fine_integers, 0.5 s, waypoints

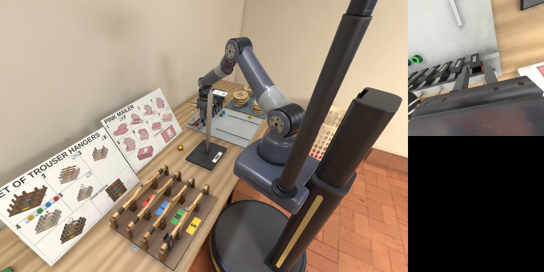R 607 -105 84, 0 0 -100, -26 96 0, 34. Base. Camera -173 708 776, 55 -58 -60, -71 -71 4
60711,-10480,8408,-4176,31087,33,3400,0,0,0

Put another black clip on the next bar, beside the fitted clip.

60656,-10467,7935,-4171,31023,-35,0,0,2,0
